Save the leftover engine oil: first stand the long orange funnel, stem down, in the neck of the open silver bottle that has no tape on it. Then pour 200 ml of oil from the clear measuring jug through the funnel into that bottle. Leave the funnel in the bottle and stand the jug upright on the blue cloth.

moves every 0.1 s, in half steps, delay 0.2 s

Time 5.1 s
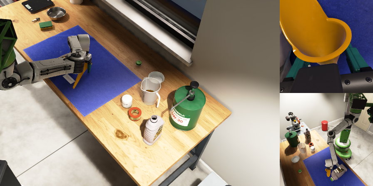C551 R430871596494598479595500470074e434784527

hold
R500500500500500500494
hold
R500498500500500500494
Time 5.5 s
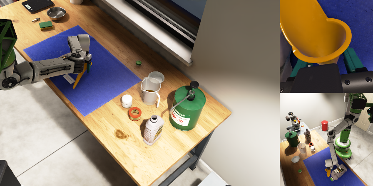C551 R430871596494598479595500470060e434784527

hold
R500498500500500500494
hold
R500500500500500500494
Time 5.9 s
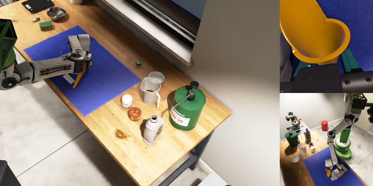C551 R430871596494598479595500470053e434784527

hold
R498500500500500500504
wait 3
R500488500
R500476498
